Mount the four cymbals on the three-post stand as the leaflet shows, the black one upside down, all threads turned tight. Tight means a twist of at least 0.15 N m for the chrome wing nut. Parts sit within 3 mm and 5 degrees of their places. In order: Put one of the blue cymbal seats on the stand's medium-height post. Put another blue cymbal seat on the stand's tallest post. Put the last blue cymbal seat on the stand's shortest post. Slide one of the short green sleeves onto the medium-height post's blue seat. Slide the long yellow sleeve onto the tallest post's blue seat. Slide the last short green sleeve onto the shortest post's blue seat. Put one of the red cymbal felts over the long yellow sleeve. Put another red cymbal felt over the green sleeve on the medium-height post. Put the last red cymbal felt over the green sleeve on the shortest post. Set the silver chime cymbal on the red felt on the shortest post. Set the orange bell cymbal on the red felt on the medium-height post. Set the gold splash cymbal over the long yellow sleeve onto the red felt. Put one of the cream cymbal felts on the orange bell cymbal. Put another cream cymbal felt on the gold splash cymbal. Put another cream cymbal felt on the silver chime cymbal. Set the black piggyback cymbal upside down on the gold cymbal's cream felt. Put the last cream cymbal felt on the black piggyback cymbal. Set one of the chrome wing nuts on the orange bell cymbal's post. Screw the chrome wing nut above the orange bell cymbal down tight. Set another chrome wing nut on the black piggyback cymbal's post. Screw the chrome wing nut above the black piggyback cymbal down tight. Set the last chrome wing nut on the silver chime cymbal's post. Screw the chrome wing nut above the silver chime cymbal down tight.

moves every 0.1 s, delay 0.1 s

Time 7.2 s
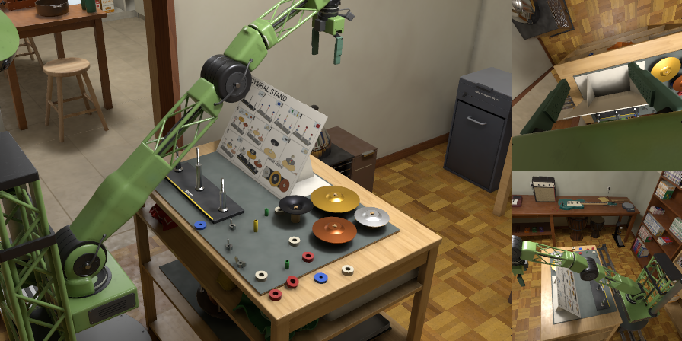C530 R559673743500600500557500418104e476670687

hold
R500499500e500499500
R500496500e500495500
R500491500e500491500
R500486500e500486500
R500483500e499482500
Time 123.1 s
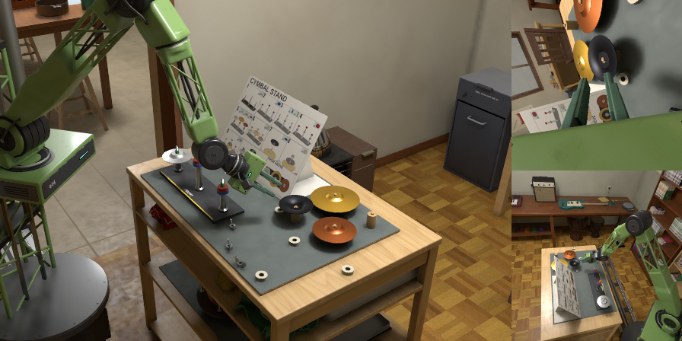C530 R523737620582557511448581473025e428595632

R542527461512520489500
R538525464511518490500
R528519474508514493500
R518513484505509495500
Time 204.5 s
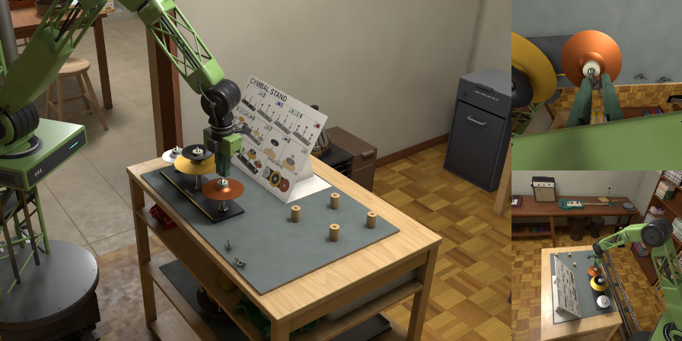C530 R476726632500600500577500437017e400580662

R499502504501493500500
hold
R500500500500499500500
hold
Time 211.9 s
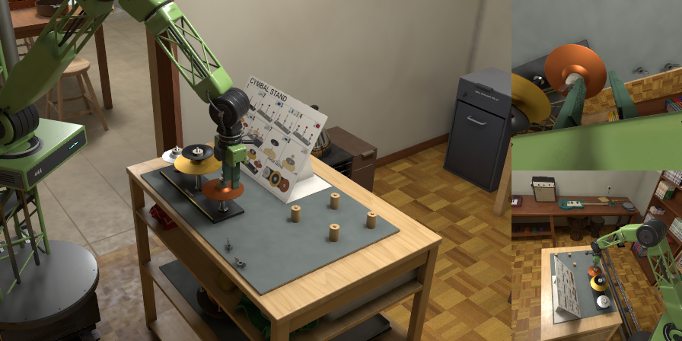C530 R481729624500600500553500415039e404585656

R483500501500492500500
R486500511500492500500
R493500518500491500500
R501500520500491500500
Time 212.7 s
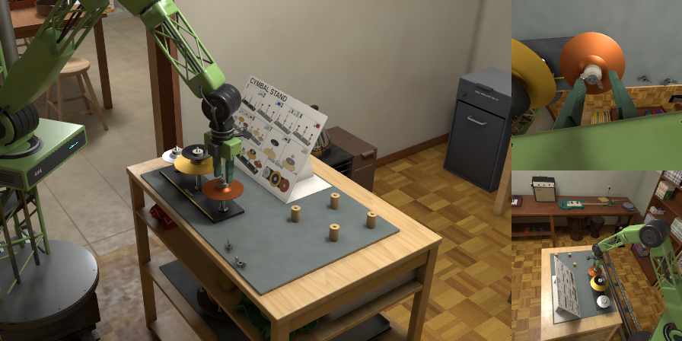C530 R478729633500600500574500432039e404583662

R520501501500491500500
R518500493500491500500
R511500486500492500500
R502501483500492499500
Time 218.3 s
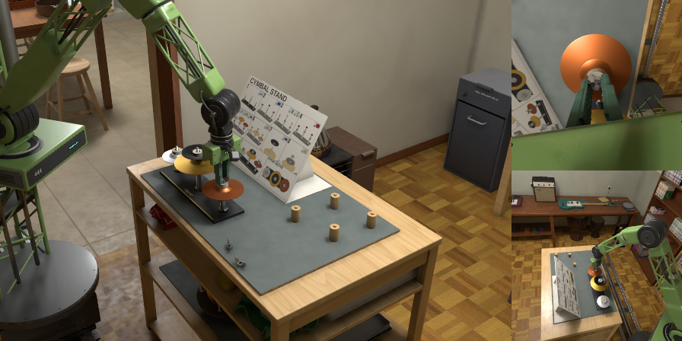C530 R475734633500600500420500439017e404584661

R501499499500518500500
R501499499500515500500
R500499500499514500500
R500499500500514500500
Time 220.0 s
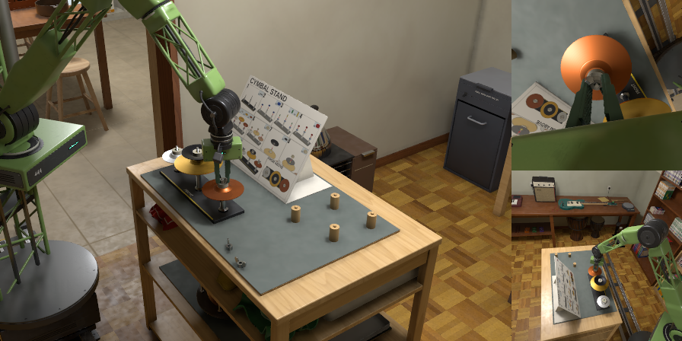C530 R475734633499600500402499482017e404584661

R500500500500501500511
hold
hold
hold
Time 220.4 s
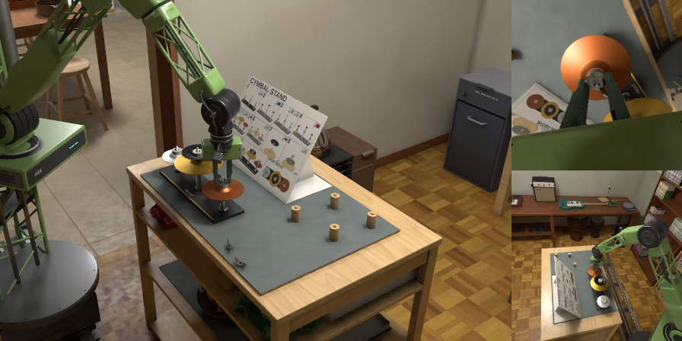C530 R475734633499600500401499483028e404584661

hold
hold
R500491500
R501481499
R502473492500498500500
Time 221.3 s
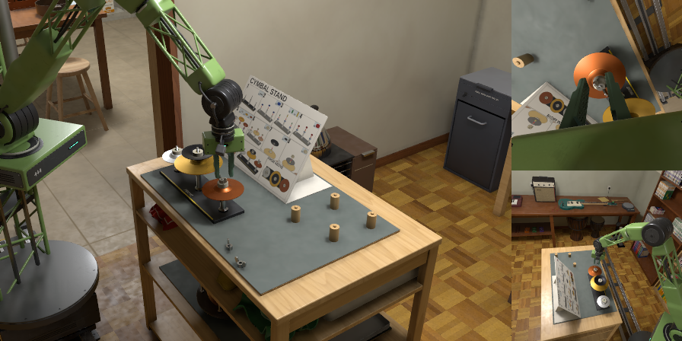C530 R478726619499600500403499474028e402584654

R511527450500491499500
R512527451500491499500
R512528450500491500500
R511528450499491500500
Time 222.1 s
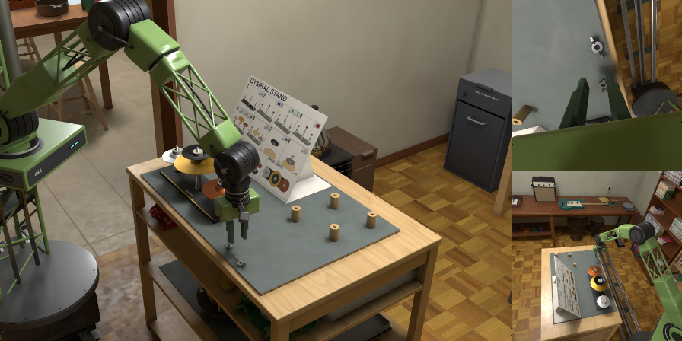C530 R488749576500600501414500449028e414612625

R504511481499497500500
R502505491499499499500
hold
hold
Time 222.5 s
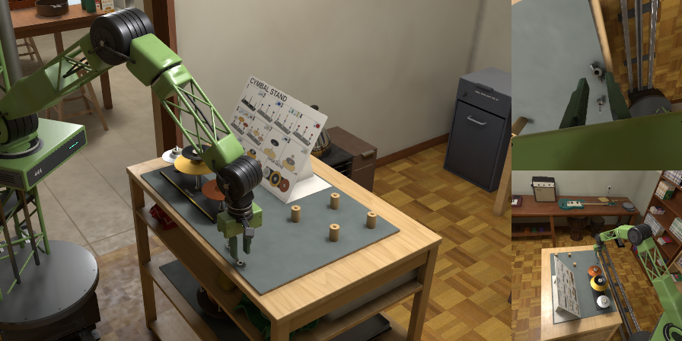C530 R490753571500600500415500447028e415617622

hold
hold
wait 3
R500506500500497500500
R501512499500494500500
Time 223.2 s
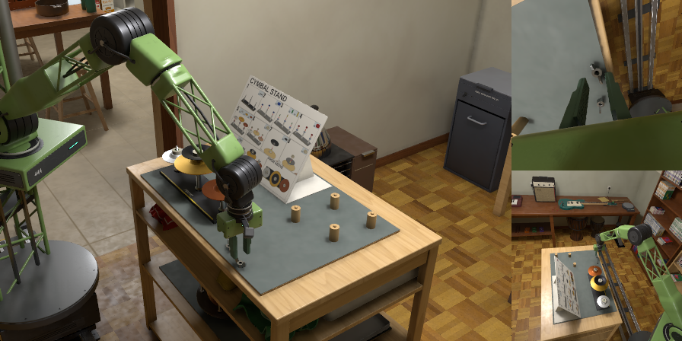C530 R490753571500600500416500445028e416617622

R501516499
R500516500500498500500
R500514500
R500511500
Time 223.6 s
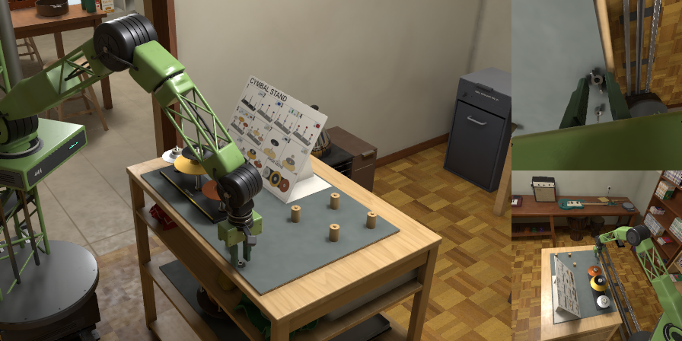C530 R490760571500600500419500441028e418621620

R500506500
hold
hold
R500500500500500500481
R500501500
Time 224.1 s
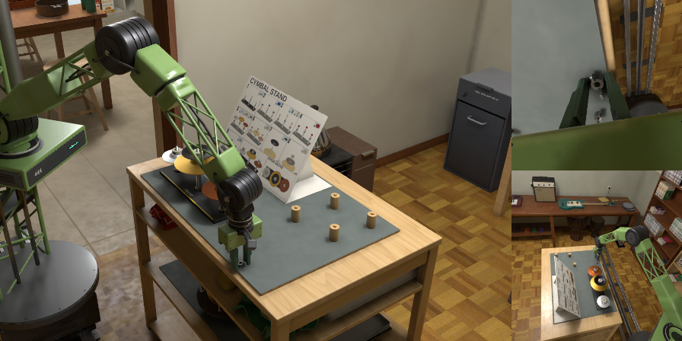C530 R490762571500600500419500441028e418622620

hold
hold
hold
hold
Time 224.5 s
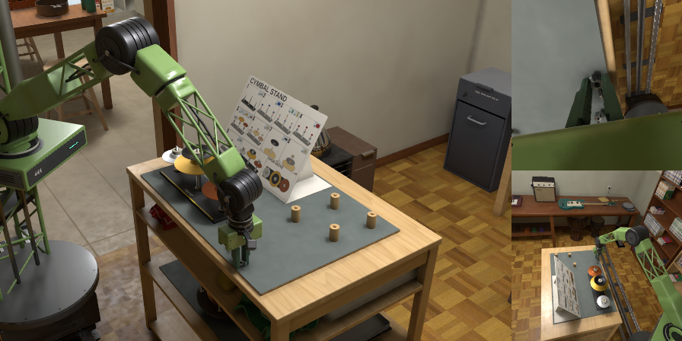C530 R490762571500600500419500441017e418622620

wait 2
R499490501
R498480504500498500500
R494470517500490500500
R489468531500480501500
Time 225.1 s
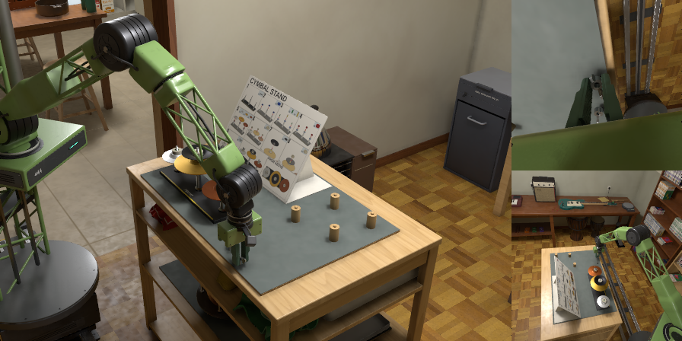C530 R489756573500600500421500439017e416616623

R484466542500473501500
R482468547500469500500
R482469549500468500500
R482469549501468501500
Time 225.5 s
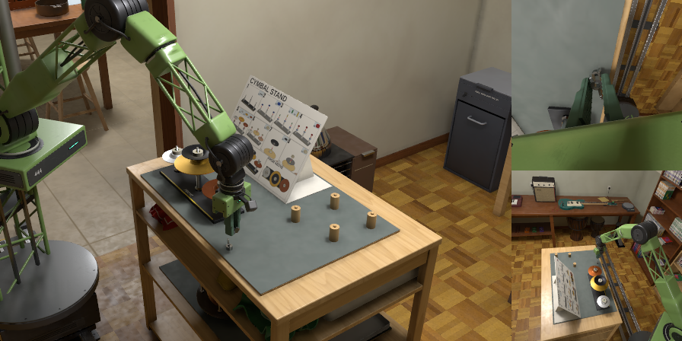C530 R482742591501600499453500412017e408598637

R481470549501468501500
R481470549501469500500
R482470550500469500500
R482473551500467501500
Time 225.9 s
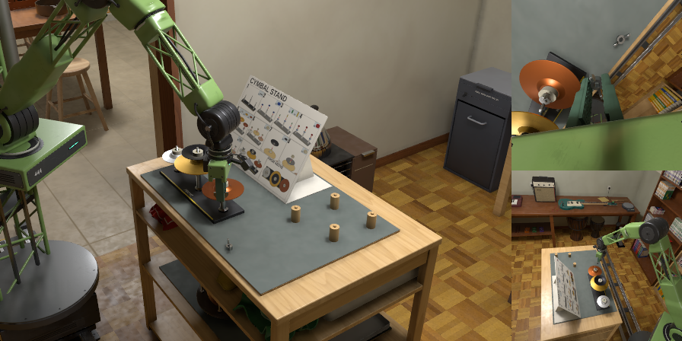C530 R474728613501600500500500400017e399582653

R480478553500466501500
R479484554501465501500
R479487556501464501500
R480489555501464500500
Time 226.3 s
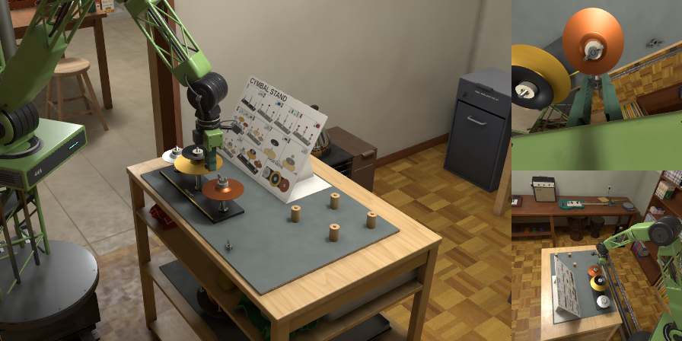C530 R465719637500600500551500414017e390571668

R481491553500466500500
R482494547500469500500
R487499535501477501500
R492502522501486501500
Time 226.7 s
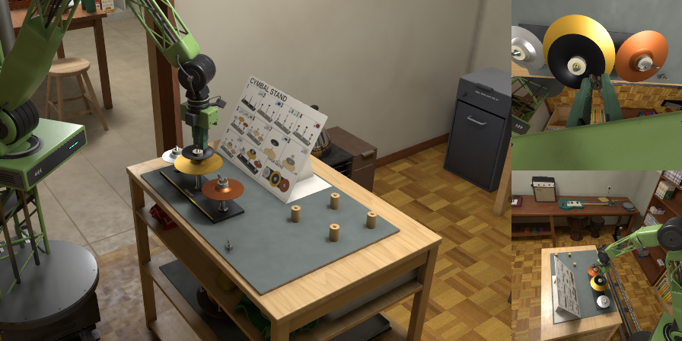C530 R456716659500600499586499449017e383565680

R497503511501493500500
hold
R499500500500500500500
hold
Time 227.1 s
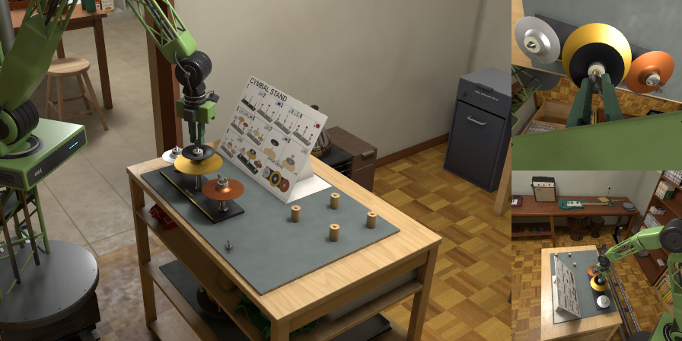C530 R455717663500600500590500457017e383564681

hold
hold
hold
R500505500
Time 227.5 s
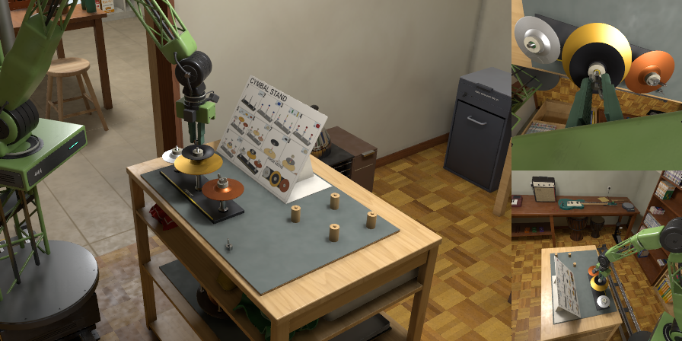C530 R455717663500600500590500457017e383564681

R500509500
R501510500
R500508500
R500508500
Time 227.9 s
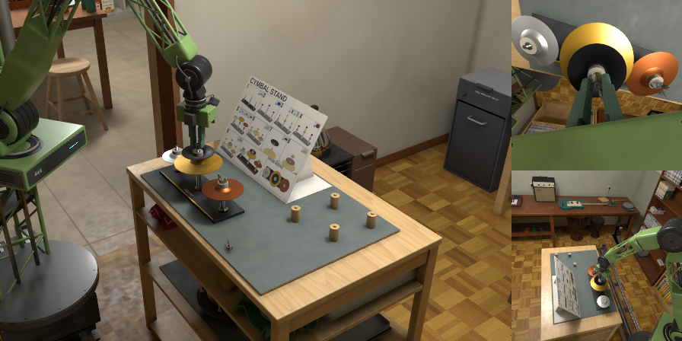C530 R455720663500600500590500457017e385566680

R500507500500502500500
R500504500500517500500
R501500500500533500500
R501500500500539500500
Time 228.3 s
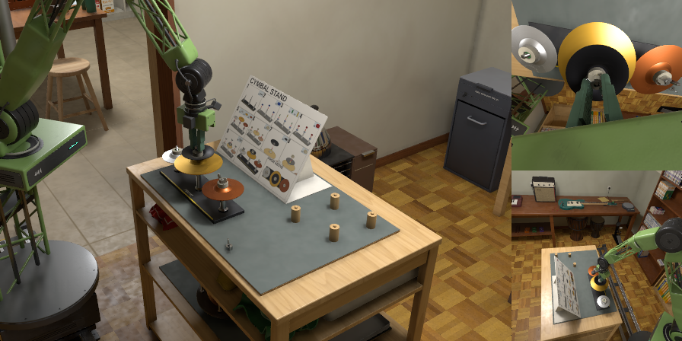C530 R455722663500600500581500441016e387567680

R501500500500540500500
R501500500500540500500
R501500500499540500500
R501500500499541500500
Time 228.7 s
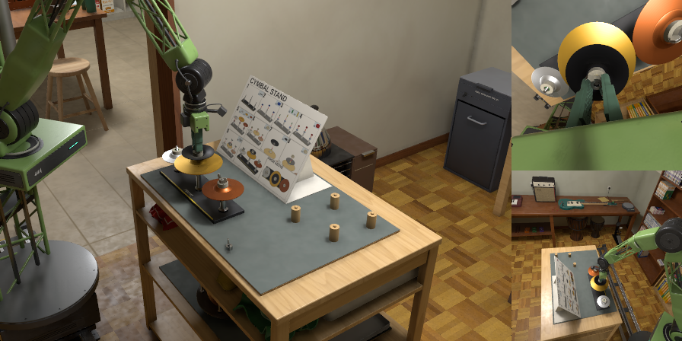C530 R454722663500600500525500403016e387567680

R501500500500541500500
R501500500500540499500
R501500500500540499500
R501500500500535500500
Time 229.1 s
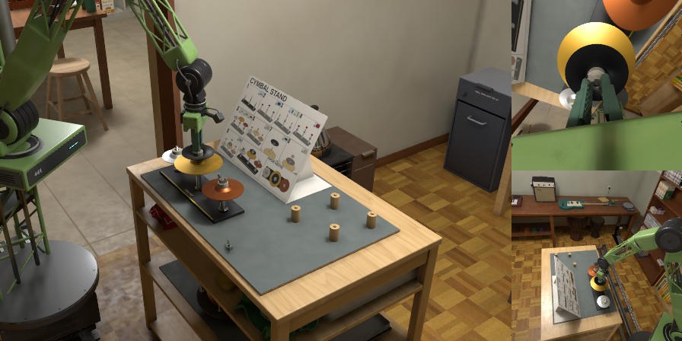C530 R454723663500600500464500407016e387567680

R501500500500520500500
hold
hold
R501500499500500500523
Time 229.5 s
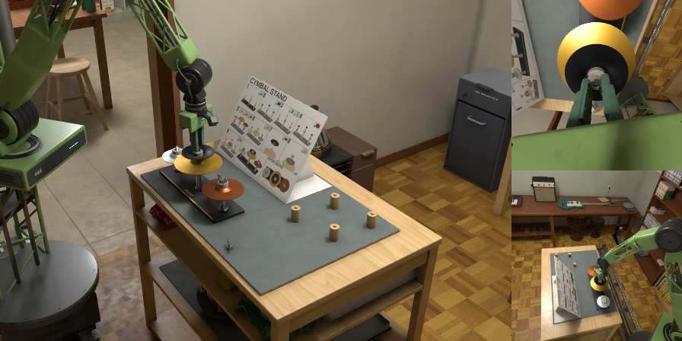C530 R454723663500600500448500415016e387567680

hold
R500500500
hold
hold
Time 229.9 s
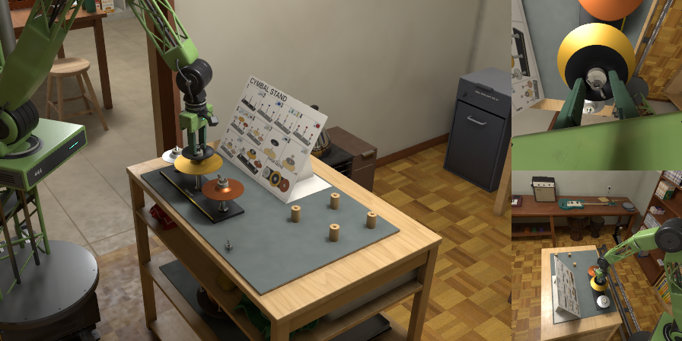C530 R455723663500600500448500415040e387567680

R499495498
R498488495
R503488491500497500500
R511495489500493500500
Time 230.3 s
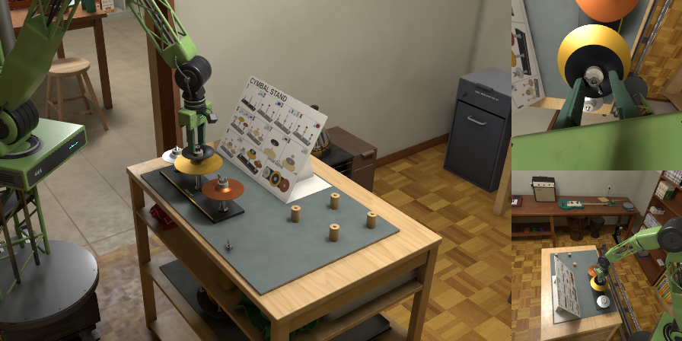C530 R455719661500600500449500414039e385566680

R511501486500492500500
R503501482500492500500
R495500482500491500500
R489500485500491500500
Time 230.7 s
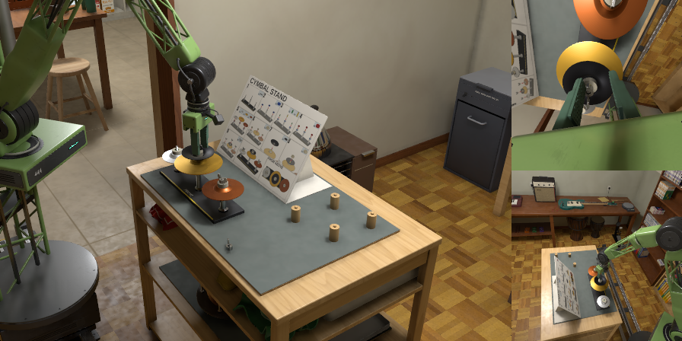C530 R457719654500600500461500408040e386567676

R485500493500491500500
R484500500499491500500
R485500506499491500500
R485500509500492500500
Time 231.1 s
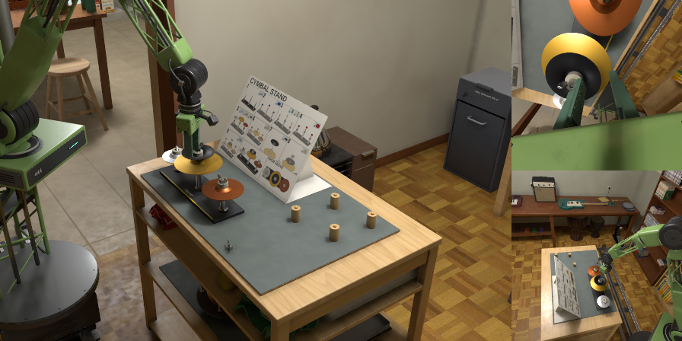C530 R450719653500600500474500403039e382565675

R490500513500492500500
R498500518500491500500
R508500517500491500500
R516500513500491500500
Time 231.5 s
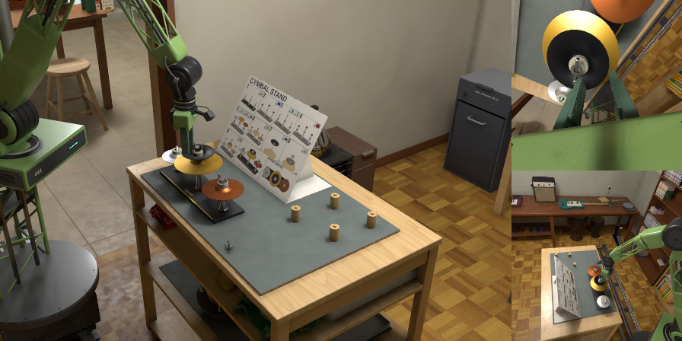C530 R449719659500600500487500401039e381564679

R520501507501491500500
R520501502501491500500
R519500496500492500500
R519500492500492500500
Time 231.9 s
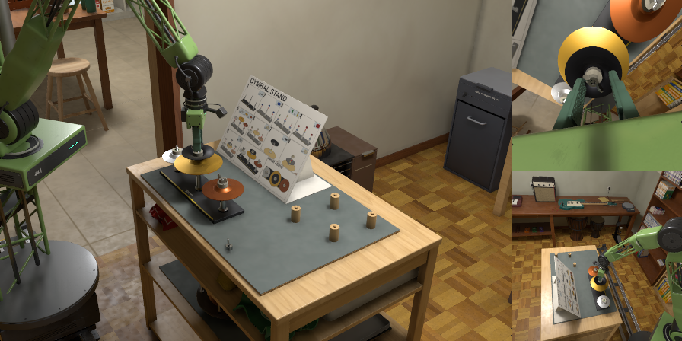C530 R457719661500600500501500400040e386567679

R514500486500491500500
R506500481500491500500
R497500483500492500500
R489501488500492500500
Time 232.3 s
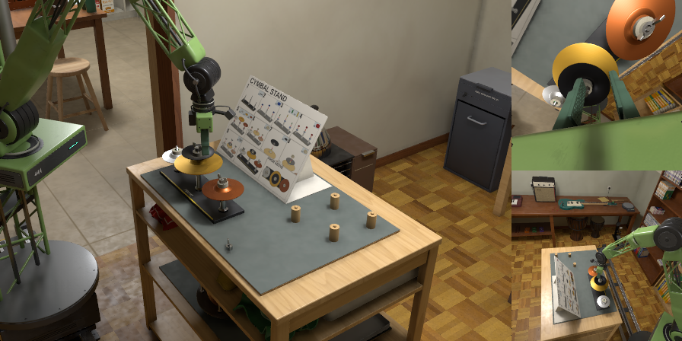C530 R461719654499600500514500401040e388568676

R485500493500491499500
R484500495500491500500
R484500501499491500500
R485500508499491500500
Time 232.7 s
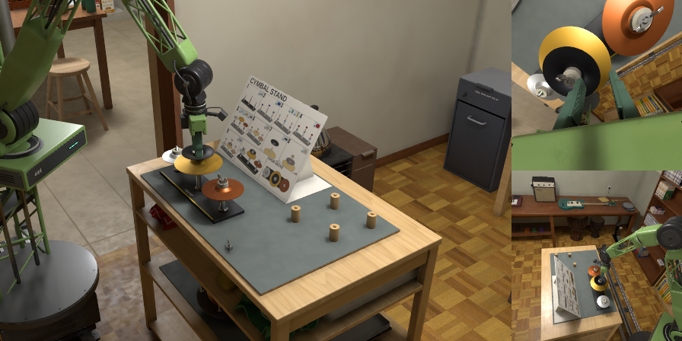C530 R455719652500600500526500403039e385567674

R490499515500492500500
R497501519500492501500
R506501519500491501500
R514500514500491500500
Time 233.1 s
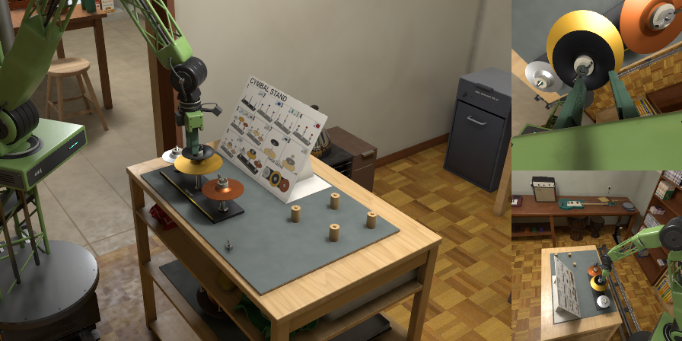C530 R452719659500600500540500408039e384565679

R518500510501491500500
R520500510501491500500
R520501502500492500500
R518500493500492500500
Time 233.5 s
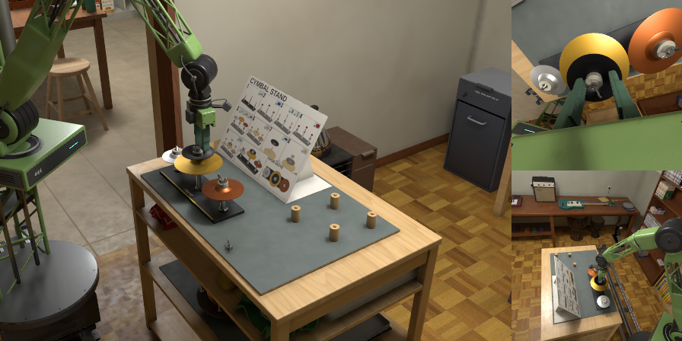C530 R460719663499600500552500415040e388568680

R513500486500491499500
R506501483500491499500
R498500483500492500500
R492500487500492500500
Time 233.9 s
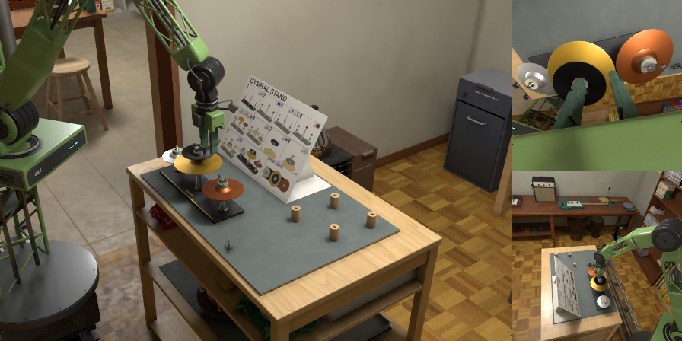C530 R464720656500600500563500422040e390569677

R487500490500491500500
R484500492500491500500
R483500499500491500500
R484500509500491500500
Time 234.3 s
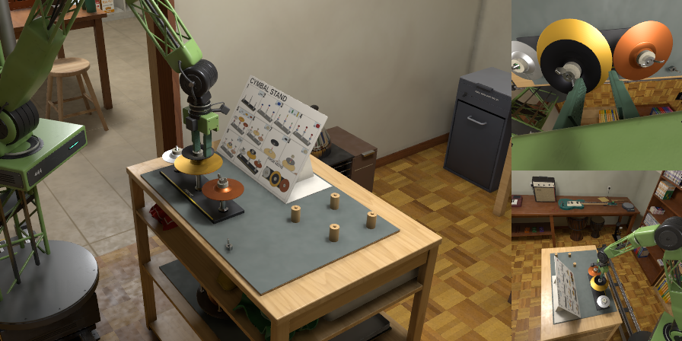C530 R457720653500600500573500432039e386567675

R490500516500492500500
R497500519500492500500
R505500519500491500500
R509501518500491500500
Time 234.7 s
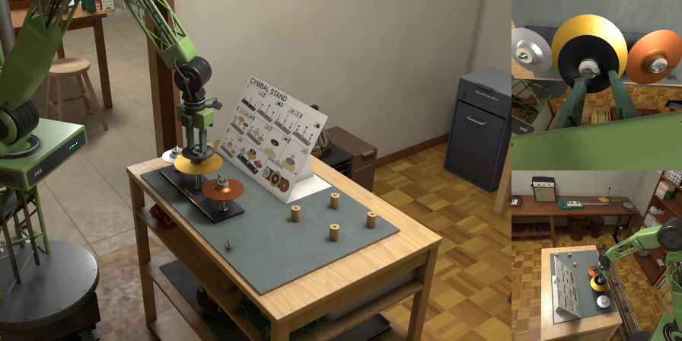C530 R455720660500600500581500442039e385566679

R513500516500491500500
R517500512500492500500
R519500504500492500500
R519501496500491500500
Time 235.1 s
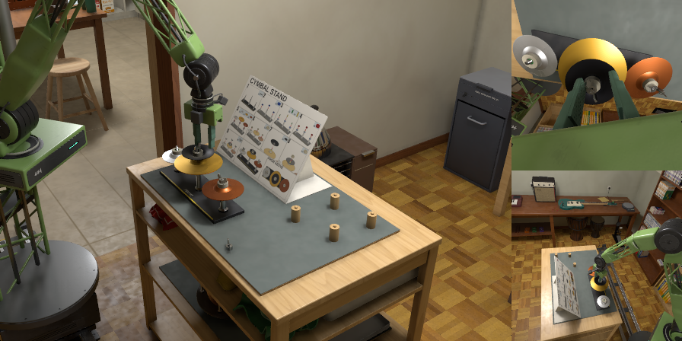C530 R462720666500600500588500453040e389568682

R513500488500491500500
R505501483500492500500
R499500482500492500500
R496500484500491500500
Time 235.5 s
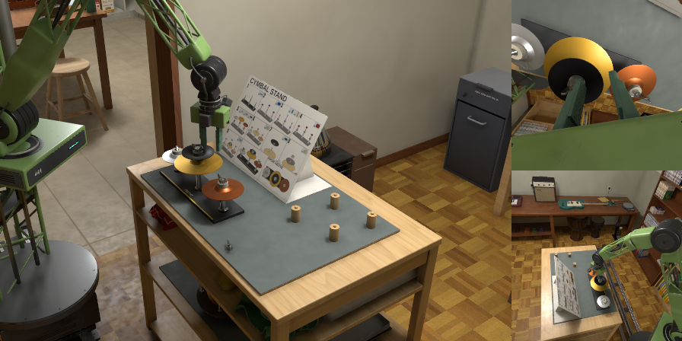C530 R465720660500600500593500464040e391570680

R490500488500491500500
R484500493500491500500
R482499500500491500500
R482500507500491500500
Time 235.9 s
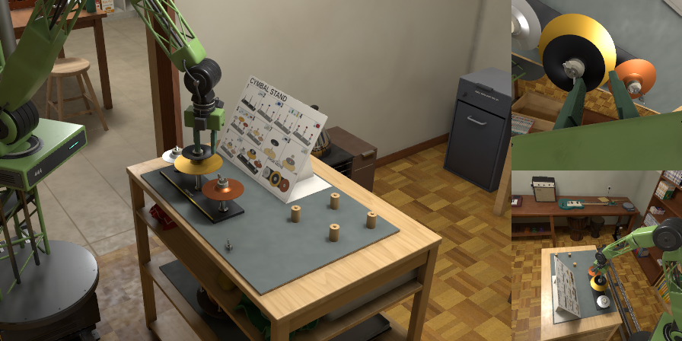C530 R460720656500600500598500479039e388568677

R487500514500492500500
R495500519500492500494
R499500515500488500500
R498500507500484500488
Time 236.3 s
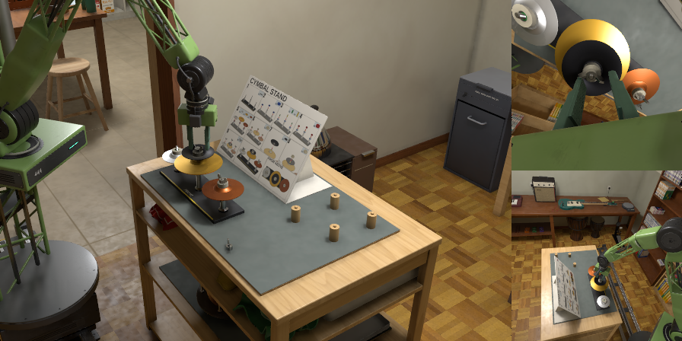C530 R456720663500600500600500494033e386566680

R497501501500480500500
R497502500500476500500
R497501500500482500500
R498500500500493500500
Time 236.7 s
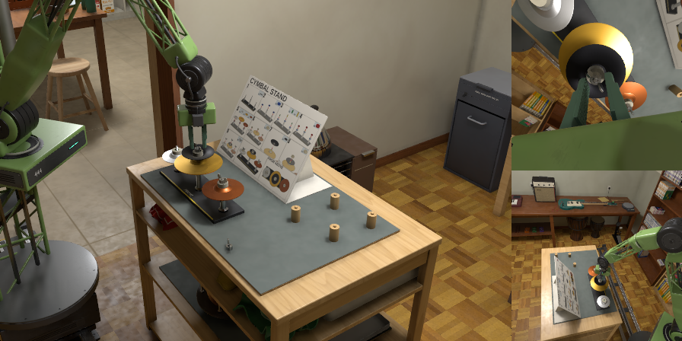C530 R455720663500600500597500524027e385566681

hold
hold
R500505500
R500509500
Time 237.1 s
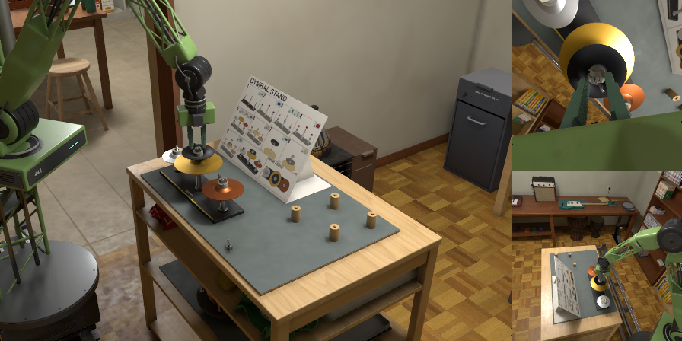C530 R454721663500600500597500525027e386566680

R501508500
R501504500
hold
hold
